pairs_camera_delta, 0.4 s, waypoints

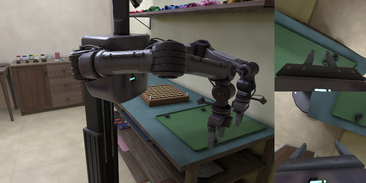R 322 197 789, 0 94 33, 68 -24 69, 97. L 537 163 1023, 0 94 33, -68 24 -69, 38. Base. Camera 608, 0 -94 -34

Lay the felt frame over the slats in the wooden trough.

R: position x=+1 y=+43 z=+15 rotation rx=+0.0 ry=-0.4 rz=-0.3 grip=-59 | L: position x=+0 y=+0 z=+0 | base forward=+0 left=+0 turn_left=+0.0
